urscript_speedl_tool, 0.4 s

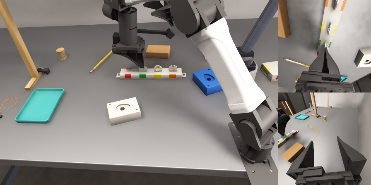R 7 388 972, -91 25 -33, -37 -14 92, 75. L -33 464 673, -9 100 1, -11 0 -99, 1. Camera 513, -6 66 75, 100 9 0

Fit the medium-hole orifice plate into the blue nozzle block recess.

speedl(in_tool([0.000, 0.000, 0.000, 0.00, 0.00, 0.00]), a=5) # right
rq_move(0) # right
speedl(in_tool([-0.003, 0.000, -0.015, 0.00, -0.01, 0.01]), a=5) # left
rq_move(255) # left
